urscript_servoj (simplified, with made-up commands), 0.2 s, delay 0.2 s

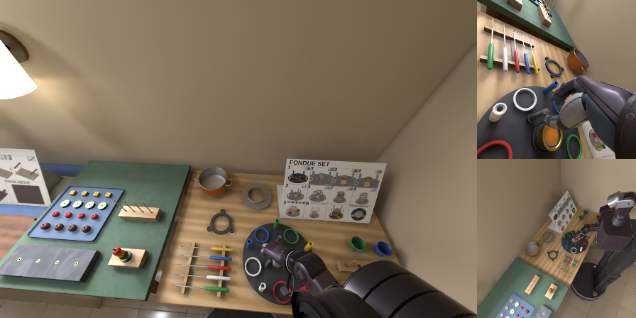R joints -38 19 1 120 28 -46 -21, 250 -182 120, 0 0 -100, 91 41 0, 28, tips 13 19 104, 20 59 105, 6 60 105, -8 34 55, -18 33 50. Torso joints 903. Base. Head -17 47. Camera 125 -26 824, 65 -20 -73, -29 -96 0
servoj([-0.6549, 0.3317, 0.0125, 2.0922, 0.4889, -0.8005, -0.3669])
rq_move(167)
set_thumb([0.013, 0.019, 0.104])
set_index([0.020, 0.059, 0.105])
set_middle([0.006, 0.060, 0.105])
set_ring([-0.008, 0.034, 0.055])
set_little([-0.018, 0.033, 0.050])
set_torso([0.903])
set_base([0.000, 0.000, 0.0000])
set_head([-0.2994, 0.8214])

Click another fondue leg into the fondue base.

servoj([-0.6542, 0.3337, 0.0145, 2.0992, 0.4890, -0.8086, -0.3634])
rq_move(166)
set_thumb([0.012, 0.018, 0.105])
set_index([0.020, 0.062, 0.106])
set_middle([0.005, 0.058, 0.104])
set_ring([-0.008, 0.034, 0.056])
set_base([0.000, 0.000, -0.0001])
